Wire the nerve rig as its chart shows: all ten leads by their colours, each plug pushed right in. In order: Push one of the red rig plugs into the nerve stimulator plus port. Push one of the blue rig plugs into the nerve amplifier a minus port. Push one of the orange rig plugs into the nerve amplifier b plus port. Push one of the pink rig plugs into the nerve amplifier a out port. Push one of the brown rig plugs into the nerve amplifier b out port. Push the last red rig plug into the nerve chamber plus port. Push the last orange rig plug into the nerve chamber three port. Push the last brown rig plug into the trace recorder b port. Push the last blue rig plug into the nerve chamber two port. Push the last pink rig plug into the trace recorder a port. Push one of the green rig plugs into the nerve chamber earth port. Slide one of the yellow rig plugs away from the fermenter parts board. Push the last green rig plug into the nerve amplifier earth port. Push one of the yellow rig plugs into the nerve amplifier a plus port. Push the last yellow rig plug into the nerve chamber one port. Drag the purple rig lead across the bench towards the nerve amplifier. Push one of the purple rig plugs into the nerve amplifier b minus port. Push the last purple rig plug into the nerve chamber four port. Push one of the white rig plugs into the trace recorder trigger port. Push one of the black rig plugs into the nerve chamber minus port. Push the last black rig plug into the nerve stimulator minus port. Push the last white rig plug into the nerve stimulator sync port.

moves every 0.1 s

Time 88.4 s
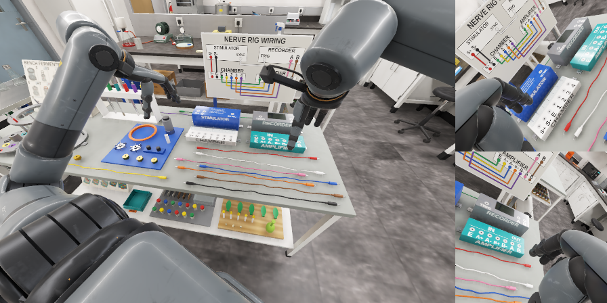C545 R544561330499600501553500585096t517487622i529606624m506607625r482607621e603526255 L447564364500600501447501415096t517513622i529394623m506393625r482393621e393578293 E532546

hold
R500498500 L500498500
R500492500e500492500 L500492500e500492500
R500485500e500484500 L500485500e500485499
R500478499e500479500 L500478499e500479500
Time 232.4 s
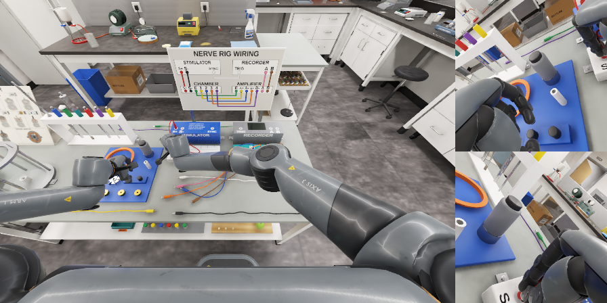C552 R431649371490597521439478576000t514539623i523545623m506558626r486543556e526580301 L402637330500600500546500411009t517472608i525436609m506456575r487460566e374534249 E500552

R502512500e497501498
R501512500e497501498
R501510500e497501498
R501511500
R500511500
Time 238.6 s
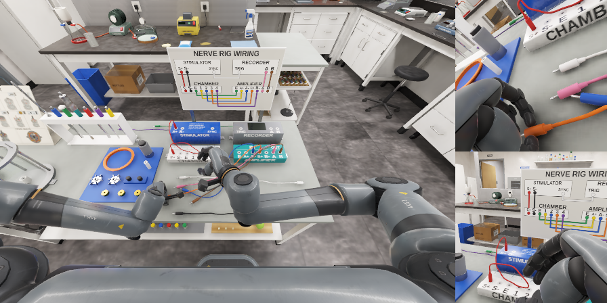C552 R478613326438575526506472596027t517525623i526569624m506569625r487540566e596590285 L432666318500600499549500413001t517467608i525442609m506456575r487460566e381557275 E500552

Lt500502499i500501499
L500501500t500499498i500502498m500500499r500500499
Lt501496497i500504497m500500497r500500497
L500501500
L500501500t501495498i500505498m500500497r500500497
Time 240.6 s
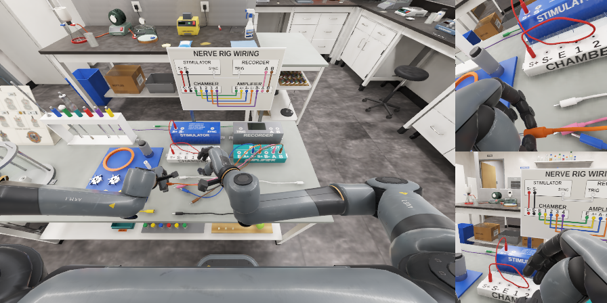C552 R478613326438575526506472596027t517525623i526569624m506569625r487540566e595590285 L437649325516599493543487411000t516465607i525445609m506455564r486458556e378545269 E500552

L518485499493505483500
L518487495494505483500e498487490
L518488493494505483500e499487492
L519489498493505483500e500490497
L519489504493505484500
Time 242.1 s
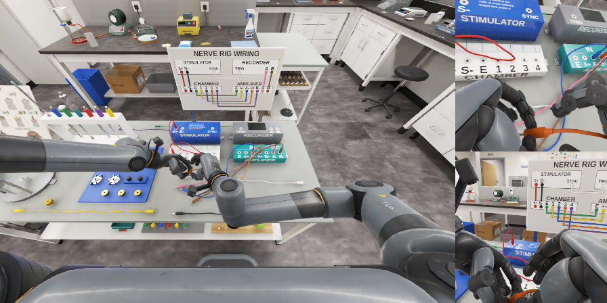C552 R470622327439575526506472596027t517525623i526569624m506569625r487540566e588596286 L463633328569560460498446416000t516465607i525445609m506455564r486458556e382534275 E500552

hold
hold
R500500500
hold
R498502500
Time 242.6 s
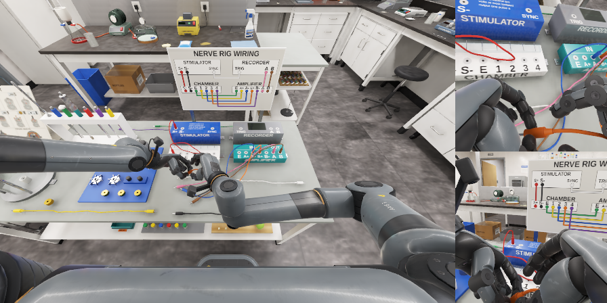C552 R470622327438575526506472596027t517525623i526569624m506569625r487540566e588596286 L463633328569560460498446416000t516465607i525445609m506455564r486458556e382534275 E500552

R494508500e493502502 Lt504491496i499510493
R490513499e489505503
R489513500
R491510500
R495505500r500500501
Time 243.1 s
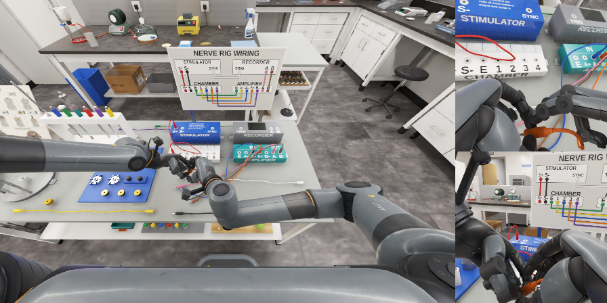C552 R465627327438575526506472596027t517525623i526569624m506569625r487540566e583599286 L463633328569560460498446416000t517465607i525445609m506455564r486458556e382534274 E500552

hold
hold
hold
hold
Rt500504500i500496500m500495500
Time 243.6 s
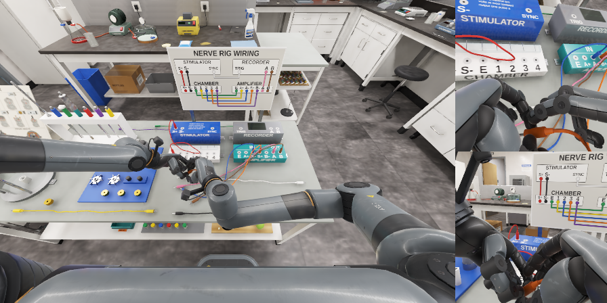C552 R465627327438575526506472596027t517525623i526569624m506568625r487540567e583599286 L463633328569560460498446416000t517465607i525445609m506455564r486458556e382534274 E500552

hold
Rt500504500i500495500m500495500
Rt500504500i500495500m500495500
Rt500504500i500495500m500495500
Rt500505500i500495500m500495500
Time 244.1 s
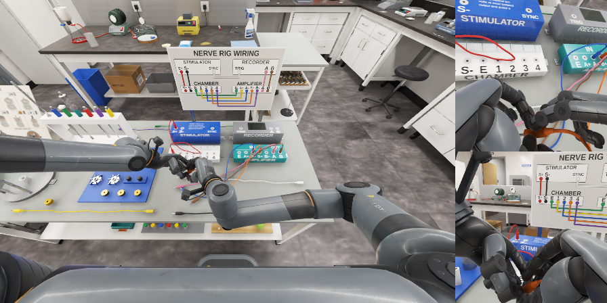C552 R465627327438575526506472596015t517529624i525561625m506561625r487540567e583599286 L462633328569560460498446416000t517465607i525445609m506455564r486458556e382534274 E500552

Rt500505500i500495500m500494500
Rt500506500i500495500m500497500
R500500500t500507499i500495500m500500499
Rt501508499i499495500 Lt503491497
Rt501509499i500499500
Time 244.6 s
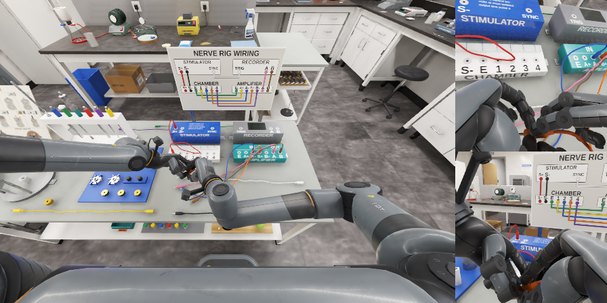C552 R465627327438575525506472596009t516532625i524556626m506560625r487540567e583599286 L462633328569560460498446416000t516465607i525445609m506455564r486458556e382534274 E500552

Ri500500499
Rt501510499
Rt501510499
Rt501511499
Rt501511499
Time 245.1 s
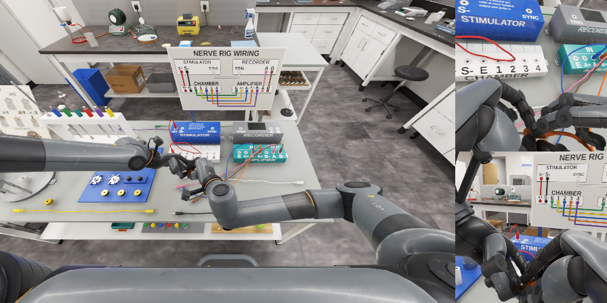C552 R465627326438575525506472596007t515535626i524557625m506561625r487540567e583599286 L462633328569560460498446416000t516465607i525445609m506455564r486458556e382534274 E500552

Rt502514495i500495498m500495498r500500499
Rt504525491i499489497m500489496r500500497
Rt506533484i499484494m500484493 Lt505492497i499511492
Rt506534484i499484494m500484493r500500497
Rm500484492r500500497
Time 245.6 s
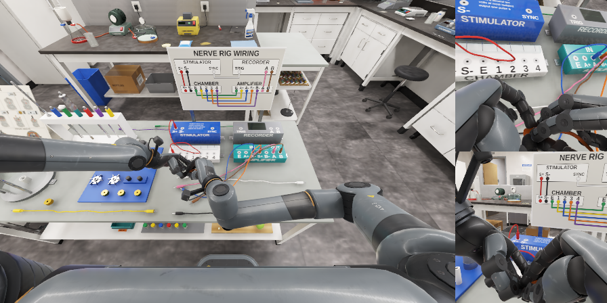C552 R465627326438575525506472596000t514541624i524552624m506560625r487541564e583599286 L462633328569560460498446416000t516465607i525445609m506455564r486458556e382534274 E500552

Rr500500497
Rr500500497
Lt504493498i499511493
Rr500500497 Lt502497499i500505497
Lt500501500i500499500
hold
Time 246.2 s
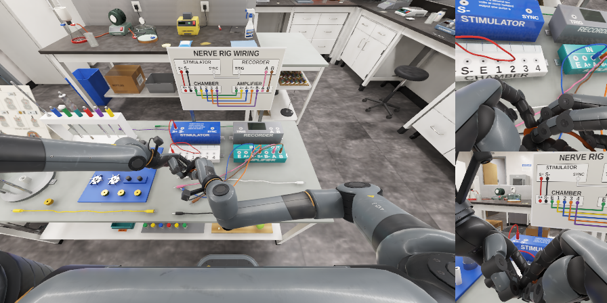C552 R465627327438575525506472596000t514541624i524551624m506560625r487541559e583599286 L462633328569560460498446416000t516465607i525443609m506455564r486458556e382534274 E500552

Rr500501498 Lt500502500i500499500
Lt500503500i500499499
L500500499t500505500i500497499
Rr500501499 Lt501508502i500493499m500501505r500501504
Lt502508502i501493500m500500506r500502506
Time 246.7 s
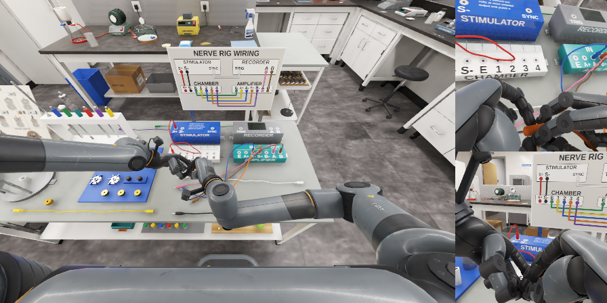C552 R465627327438575525506472596000t513542624i523547622m506561626r487542557e583599286 L462633328569560460498446416006t516470607i525438609m506455565r487458557e382534274 E500552

Rt506523491i500497499m500486494r500501499 Lt502507501i500496500m500500506r500502507
Lt502504500i500500501m500500506r500501506
Lt502502500m500501505
L499499500t501499500i500501500r500500502
L494495503t500498500m500500502r500500501
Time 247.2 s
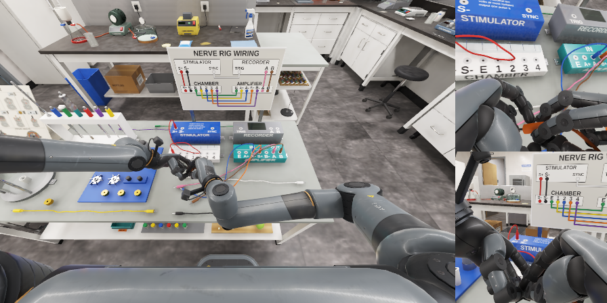C552 R465627327438575526506472596000t513543624i524547622m506562626r486543556e583599286 L462633328569560460498446416014t518476608i526435609m506456574r487460566e382534274 E500552

L488489508t500497500
L483486510t499498500
L483485510t499498500
L488489507t499498500
L495495503
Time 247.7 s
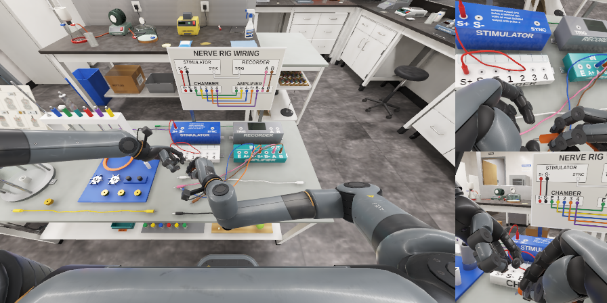C552 R465627327438575526506472596000t513543624i524547622m506562626r486543556e583599286 L455626332569560460498446416010t517473608i526436609m506456575r487460566e380533269 E500552

hold
hold
L496501501501500503500
R500500501500500499500 L492501502503499507500
R501499507500499496500 L488500503506498511500
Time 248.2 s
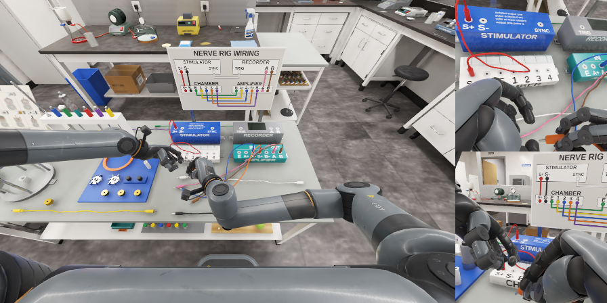C552 R465627327439575525506472596000t513543624i524547622m506562626r486543556e583599286 L453627333566564461501448415009t517472608i526436609m506456575r487460566e379532268 E500552

R502499514500498492500 L485500504508498514500
R504499523500496487500e497480519 L484500505508498516500e498494492
R505499530500495483500e495473524 L484501505508498516500
R505498534500495482500e493471525 L484501505508498516500
R505499534500495482500e491472523 L483502505508498516500
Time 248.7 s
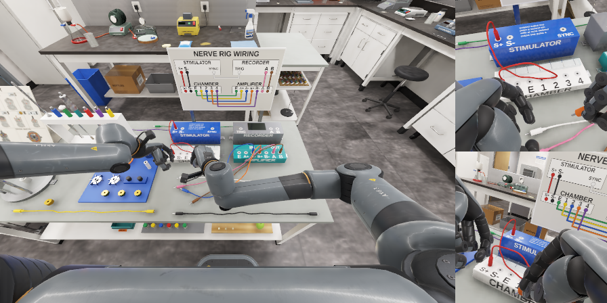C552 R467628338454586522494472596000t513543624i524547622m506562626r486543556e580589296 L444628335548583473516461409009t517472608i526436609m506456575r487460566e378531264 E500552

R505498533500494481500 L483502505508498515500
R505498533500494481500 L484502505508498515500
R505499533500495482500t506526489i500495498m500484493 L484501505508498516500
R504500533500495482500t506524490i500496498 L484502505508498516500
R504501533500495482500t506523490m500485493e479475516 L484502505508499516500
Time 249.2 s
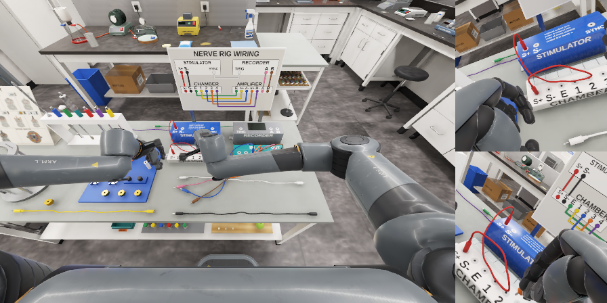C552 R471628356484597519475478594000t513543624i524547622m506562626r486543556e573575306 L434629339522597488529481406009t517472608i526436609m506456575r487460566e378533264 E500552

R504506532500495482500 L485502505508499515500
R504522526500496485500 L488502503507498513500
R502537517500497490500t506524490m500484493 L491502502505499509500
R502539508501498495500t507527488i500494497m500483492 L495501502502500505500
R501531501501499499500t507529486i499493496m500481491e493512496
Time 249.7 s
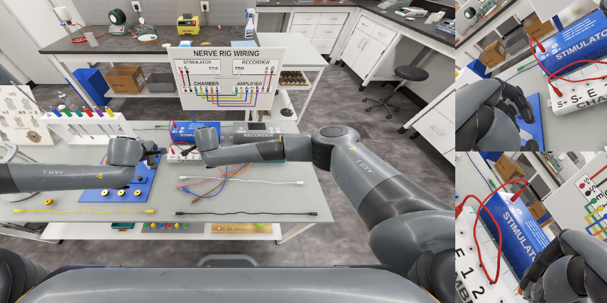C552 R474640370509598518463487592000t513543624i524548622m506562626r486543556e562574309 L427630341500600500533500406009t517472608i526436609m506456575r487460566e378534266 E500552

R500517498t507528487i499493497m500482492
Rt506522491i500496499m500485494
hold
R500500500i500496498
Rm500484493
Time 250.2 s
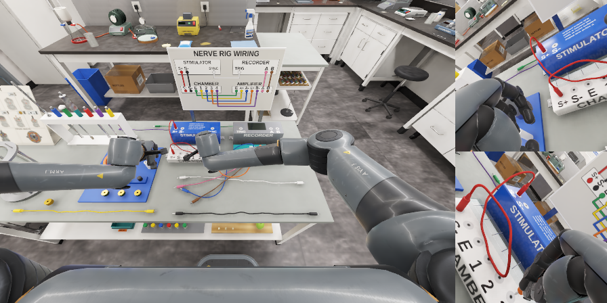C552 R473645370509598519463486592000t513543624i524547623m506562626r486543556e561575308 L427630341500600500533500406009t517472608i526436609m506456575r487460566e378534266 E500552

hold
hold
hold
R500500499
R500502498
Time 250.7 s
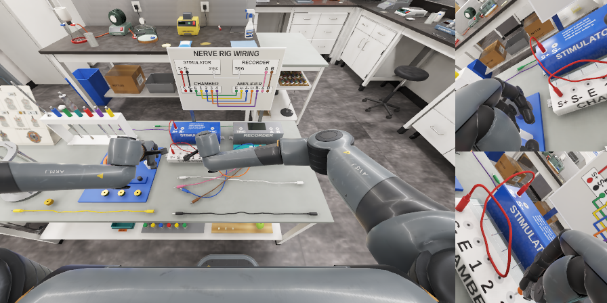C552 R473645369509598518463486592000t513543624i524547622m506562626r486543556e561575308 L427630341500600500533500406009t517472608i526436609m506456575r487460566e378534266 E500552

R501504498
R501505499
R501505500
R500505501
R500505501
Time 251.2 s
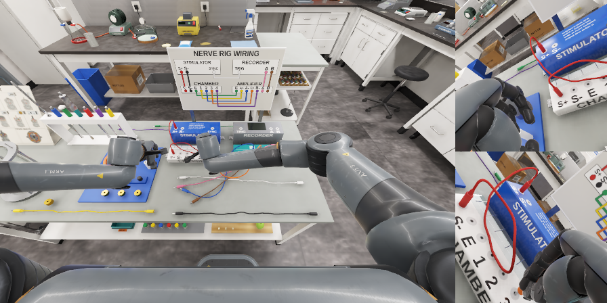C552 R474647369509598518463486592000t513543624i524547622m506562626r486543556e561577308 L427630341500600500533500406009t517472608i526436609m506456575r487460566e378534266 E500552

R500506499
R501505499
R501504499t507525489i500495497m500483492
Rt507528487i499493497m500482491
Rt508530485i499492496m500480490
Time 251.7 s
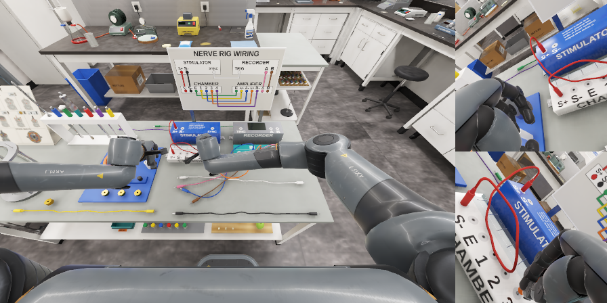C552 R473648369509598519463485592000t513543623i524547622m506562626r486543556e560578308 L427630341500600500533500406009t517472608i526436609m506456575r487460566e378534266 E500552

L500500500
R501504499
R502506499
R502509499
R502510499
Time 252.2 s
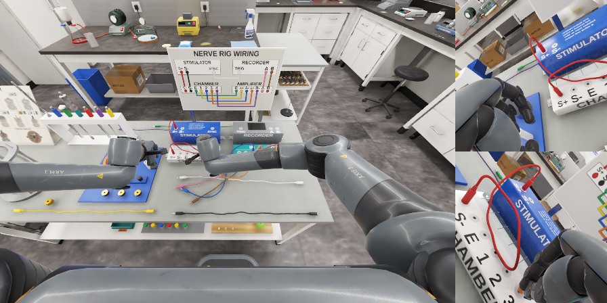C552 R474650369509598519463485592000t513544623i524547622m506562626r486543556e560578307 L427630341500600500533500406009t517472608i526436609m506456575r487460566e378534266 E500552

R502510498
R502512498
R502513498
R502514498
R501513498
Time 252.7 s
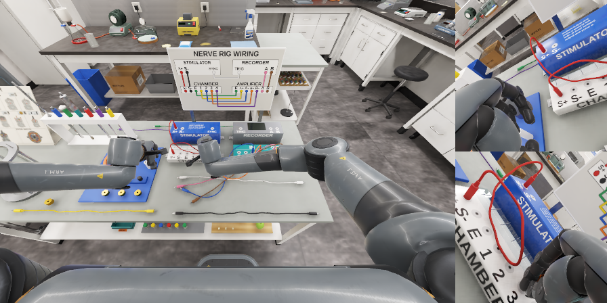C552 R474652369509598520463485592000t512547622i524547622m506562626r486543556e560580307 L427630341500600500533500406009t517472608i526436609m506456575r487460566e378534266 E500552

R499511499
R499511499
hold
hold
hold
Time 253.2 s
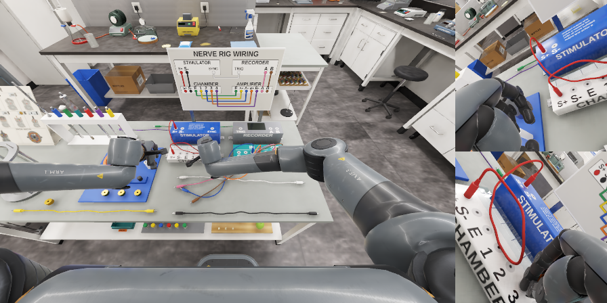C552 R474652369509598520463484592000t512547622i523546622m506562626r486543556e560580307 L427630342500600500533500406009t517472608i526436609m506456575r487460566e378534267 E500552

hold
hold
R499504499t508523489i500496498m500483492r500500501
R499499499t506506497i501506501m500492496r500499505 L500501502
R499498499t503485501i501516502m500502498r500500507 L500501501
R499497499t502479501i502521503m500506498r500498508e500493503 L501501499500499500500
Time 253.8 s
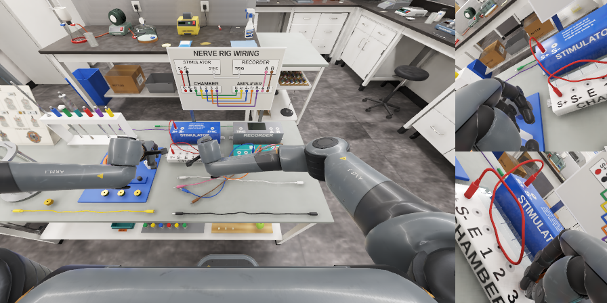C552 R475652368509598519463486592000t512544622i524548621m506565626r487542560e561580306 L427630341500600499533500406009t517472608i526436609m506456575r487460566e378534266 E500552

R499488499t503481502i502523504r500498506e501491504 L504502495500498500500
R500477502501500500500t503489501i502523504m500501499e506489504 L509504492500497500500
R509468505i502517502m500498498e516484504 L516508489500494500500
R520466505i500502500m500499500e524479504 L523511487500492500500
R533470505500501502500i500495500 L527513488500491500500e512509529
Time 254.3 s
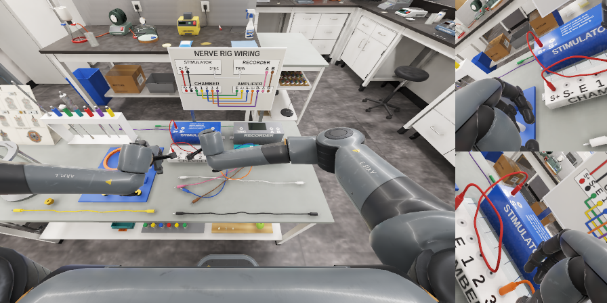C552 R479640369509598520463485592030t517525624i526575625m506569624r487540566e568572309 L434634337500600500541500409009t517472608i526436609m506456575r487460566e380537272 E500552

R542479503499502505500 L528513489500491501500
R539483495499503509500 L527513489500491501500
R530484486499504513500 L526513486500491500500
R519484480500505516500i500499500 L524512484500492500500
R512485478500506516500 L523511482500492500500
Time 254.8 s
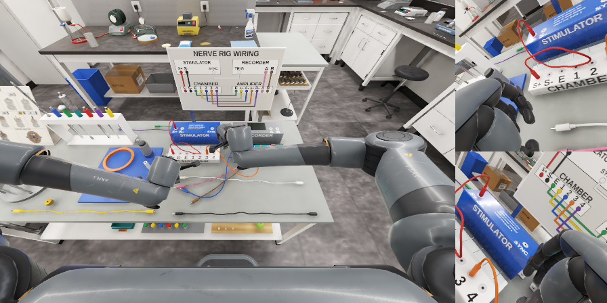C552 R494630366494598519471480594028t517525624i526569625m506569624r487540566e590570300 L446640331500600500555500416009t517472608i526436609m506456575r487460566e388545286 E500552

R510486477500506516500e528505479 L522511481500492500500e518516521
R510486478500505516500 L521511479500493500500e520518520
R511486478500505516500 L520511479500494501500e519520517
R510487478500505516500 L519512478500494500500e517520514
R510487477500505516500 L516514478500494500500
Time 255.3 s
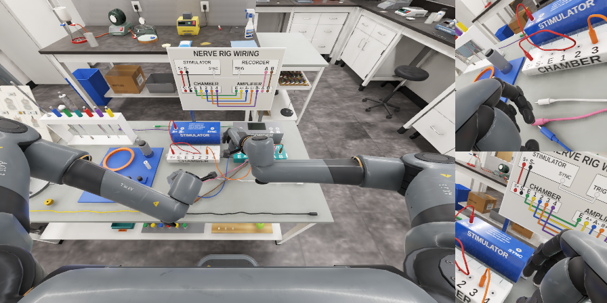C552 R500621353465591522489473596027t517525624i525569625m506569624r487540566e604573288 L459647319500600500566500425009t517472608i526436609m506456575r487460566e397555296 E500552

R510487478500506517500 L513517479500495500500
R510487480500506517500 L510523486500497500500
R509488483500505516500 L506527494500498500500
R507490484500504513500 L502524498
R505493484500503509500e509502482 L500518500e500518494
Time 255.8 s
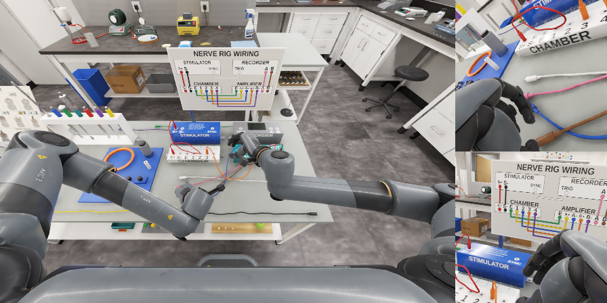C552 R504614343442577527507472596027t517525624i525569625m506569624r487540566e614578273 L464659313500600500571500429009t517472608i526436609m506456575r487460566e404567299 E500552

R502497490500502505500 L500509500e498513494
Le498505497
R500500500
hold
R500500500 L500500500
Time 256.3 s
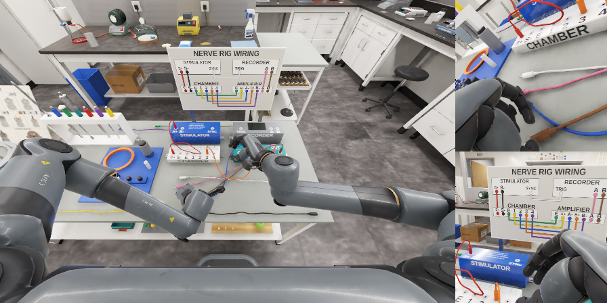C552 R505613340439574528510472596027t517525624i525569625m506569624r487540566e615578270 L464661313500600500571500429009t517472608i526436609m506456575r487460566e403570297 E500552

hold
L499502499500499500500
L499505499500497500500
L499506499500497500500
L499506499500497500500
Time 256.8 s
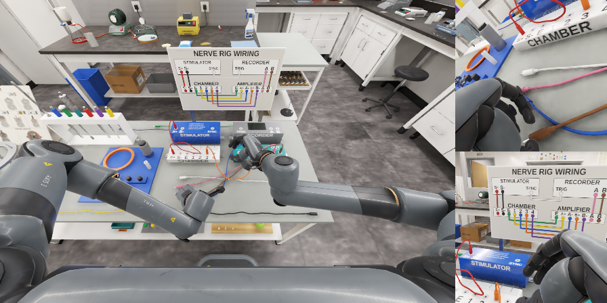C552 R505613340439575528510472596027t517525624i525569625m506569624r487540566e615578270 L463663312500600500573500431009t517472608i526436609m506456575r487460566e404572297 E500552

L499505499
L500505499
L500506500
L500506500
L500506500
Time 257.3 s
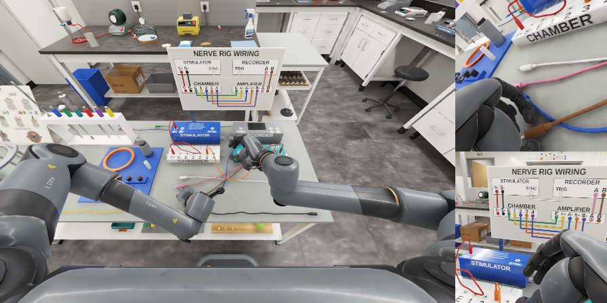C552 R505613340439575528510472596027t517525624i525569625m506569624r487540566e615578270 L463666312500600500574500433009t517472608i526436609m506456575r487460566e404574296 E500552

L500505500
L500499500t501500500i500501500
Lt501497499i500504499m500500498r500500499
Lt501495498i500506498m500500497r500500497
Lt501494498i500506498m500500497
